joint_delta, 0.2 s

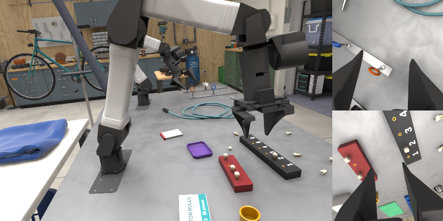R joints -6 17 90 65 99 83, 437 -320 93, 11 -16 -98, 99 1 11, 46. L joints -27 -27 144 39 64 91, 318 301 95, 53 -22 -82, -81 -42 -41, 75. Camera 257 -786 326, -7 94 -32, 100 4 -9

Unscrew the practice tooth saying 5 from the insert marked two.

R510573408566526660501
